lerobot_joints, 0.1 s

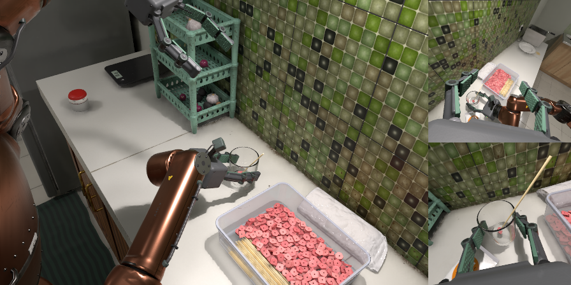R joints 90 3 -57 72 -145 53 39, 637 400 55, 55 66 -51, 77 -64 0, 74. L joints 162 -1 104 108 -87 -99 94, 567 318 422, 77 -28 -57, -34 -94 0, 110. Torso joints 217. Camera 694 -318 762, -14 74 -65, 98 19 0
{"right_j1.pos": 90.2, "right_j2.pos": 2.6, "right_j3.pos": -56.9, "right_j4.pos": 71.8, "right_j5.pos": -145.1, "right_j6.pos": 52.9, "right_j7.pos": 39.5, "right_grip.pos": 54, "left_j1.pos": 161.9, "left_j2.pos": -0.6, "left_j3.pos": 104.4, "left_j4.pos": 108.1, "left_j5.pos": -86.7, "left_j6.pos": -99.0, "left_j7.pos": 94.5, "left_grip.pos": 80, "t1.pos": 216.6}

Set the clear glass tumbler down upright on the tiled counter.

{"right_j1.pos": 90.2, "right_j2.pos": 2.6, "right_j3.pos": -56.9, "right_j4.pos": 71.7, "right_j5.pos": -145.0, "right_j6.pos": 52.9, "right_j7.pos": 39.4, "right_grip.pos": 69, "left_j1.pos": 161.9, "left_j2.pos": -0.6, "left_j3.pos": 104.4, "left_j4.pos": 108.0, "left_j5.pos": -86.7, "left_j6.pos": -99.0, "left_j7.pos": 94.5, "left_grip.pos": 80, "t1.pos": 216.6}
